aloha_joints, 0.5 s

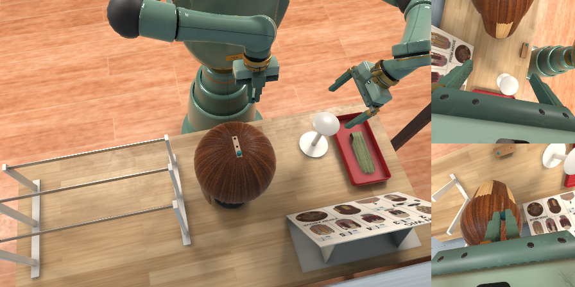R joints 125 14 -106 108 -103 89 -114, 422 -17 392, 20 -2 -98, 5 100 0, 11. L joints 94 52 -75 93 143 -101 -17, 504 207 406, 0 -50 -87, -100 0 -1, 110. Torso joints 357. Base. Camera 920 -231 1205, -42 9 -90, 20 98 0
[1.649, 0.908, -1.311, 1.622, 2.493, -1.756, -0.297, 1.00, 2.185, 0.251, -1.855, 1.879, -1.803, 1.557, -1.995, 0.10, 0.357, 0.000, 0.000, 0.000]

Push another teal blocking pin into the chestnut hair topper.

[1.649, 0.908, -1.311, 1.622, 2.493, -1.756, -0.297, 1.00, 2.268, 0.302, -1.904, 1.572, -1.716, 1.681, -2.351, 0.00, 0.357, 0.000, 0.000, 0.000]
